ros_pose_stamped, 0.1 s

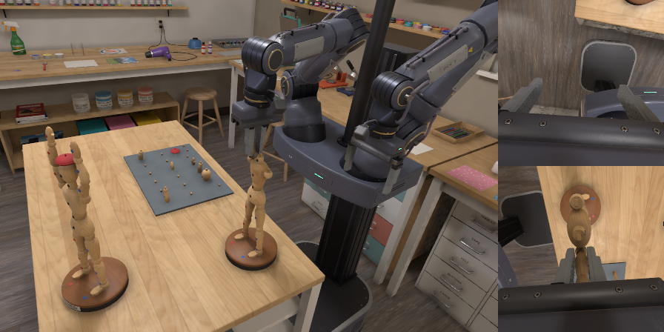R 464 77 315, -1 -1 -100, 100 -8 -1, 17. L 240 256 265, 0 0 -100, 0 -100 0, 110. Base. Camera 919 642 707, -53 -67 -52, -81 58 7
right_pose: {position: {x: 0.4645, y: 0.0770, z: 0.3152}, orientation: {x: 0.735, y: 0.678, z: -0.004, w: 0.001}}
right_gripper: {position: 0.0169}
left_pose: {position: {x: 0.2399, y: 0.2559, z: 0.2652}, orientation: {x: 1.000, y: 0.000, z: -0.001, w: 0.001}}
left_gripper: {position: 0.1100}
base: {forward: 0.0000, left: 0.0000, turn_left: 0.000}

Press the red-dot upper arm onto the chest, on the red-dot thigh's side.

right_pose: {position: {x: 0.4640, y: 0.0765, z: 0.3094}, orientation: {x: 0.735, y: 0.678, z: -0.004, w: 0.000}}
right_gripper: {position: 0.0002}
left_pose: {position: {x: 0.2400, y: 0.2561, z: 0.2652}, orientation: {x: 1.000, y: 0.000, z: -0.001, w: 0.001}}
base: {forward: 0.0000, left: 0.0001, turn_left: 0.000}
